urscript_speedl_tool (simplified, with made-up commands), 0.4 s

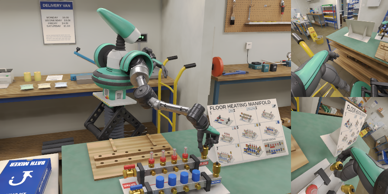R 271 589 1072, 0 100 0, 75 0 66, 28, tips 15 24 124, 24 66 125, 6 66 126, -10 40 66, -21 39 59. L 90 461 1903, -12 84 -52, -96 3 28, 96, tips 15 12 123, 21 -106 124, 4 -106 125, -13 -107 122, -28 -104 102. Base. Camera 724, 0 31 95, 100 -1 0

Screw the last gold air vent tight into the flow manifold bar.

right: speedl(in_tool([-0.001, 0.000, 0.002, 0.01, -0.01, 1.18]), a=5)
right: rq_move(228)
right: set_thumb([0.007, 0.049, -0.017])
right: set_index([-0.004, -0.021, -0.007])
right: set_middle([0.000, -0.029, -0.012])
right: set_ring([0.000, 0.000, -0.006])
right: set_little([0.001, -0.001, -0.005])
left: speedl(in_tool([0.000, 0.000, 0.000, 0.00, 0.00, 0.00]), a=5)
left: rq_move(0)
left: set_thumb([0.000, 0.000, 0.000])
left: set_index([0.000, 0.000, 0.000])
left: set_middle([0.000, 0.000, 0.000])
left: set_ring([0.000, 0.000, 0.000])
left: set_little([0.000, 0.000, 0.000])
set_base([0.000, 0.000, 0.000])
